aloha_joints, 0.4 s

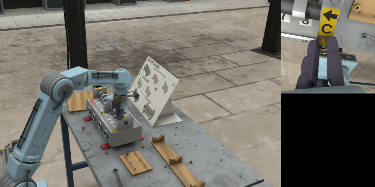R joints -18 26 4 82 -27 86 152, 554 188 183, -1 0 -100, 43 -90 0, 12. Torso joints 438. Base. Camera 83 -1005 922, 39 81 -43, 90 -43 1
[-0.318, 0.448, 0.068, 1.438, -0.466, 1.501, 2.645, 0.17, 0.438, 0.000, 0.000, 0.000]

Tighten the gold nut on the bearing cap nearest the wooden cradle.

[-0.311, 0.445, 0.077, 1.441, -0.472, 1.505, 2.741, 0.00, 0.437, 0.000, 0.000, 0.000]
